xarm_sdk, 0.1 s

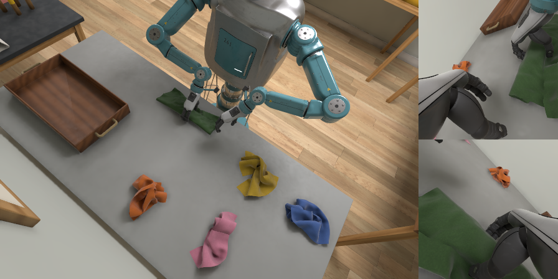R 402 -31 817, 2 0 -100, 100 7 2, 59, tips 15 8 124, 21 82 126, 4 81 126. L 390 167 900, 1 0 -100, -88 47 -1, 60, tips 15 -9 125, 21 -85 126, 4 -84 126. Base. Camera 949 357 1792, -44 -20 -87, -60 79 12
right.set_servo_cartesian([401.9, -30.7, 816.5, 179.1, 0.1, 93.9])
right.set_gripper_position(523)
right.move_thumb(15.2, 7.7, 124.4)
right.move_index(21.4, 82.1, 125.8)
right.move_middle(3.9, 81.4, 126.2)
left.set_servo_cartesian([389.6, 166.6, 900.4, -179.7, 0.1, -117.9])
left.set_gripper_position(533)
left.move_thumb(14.7, -9.1, 124.7)
left.move_index(21.1, -84.5, 125.7)
left.move_middle(4.2, -84.2, 125.5)
base.move(0.0, 0.0, 0.0)

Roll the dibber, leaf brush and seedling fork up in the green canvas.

right.set_servo_cartesian([402.1, -30.7, 816.0, 179.0, 0.1, 93.8])
right.set_gripper_position(380)
right.move_thumb(15.2, 14.5, 123.9)
right.move_index(21.4, 80.0, 125.3)
right.move_middle(3.9, 79.7, 124.7)
left.set_servo_cartesian([389.6, 166.6, 900.3, -179.7, 0.1, -117.9])
left.set_gripper_position(536)
left.move_thumb(14.8, -8.9, 124.6)
left.move_index(21.1, -84.7, 125.7)
left.move_middle(4.2, -84.3, 125.6)
base.move(0.0, -0.1, 0.0)
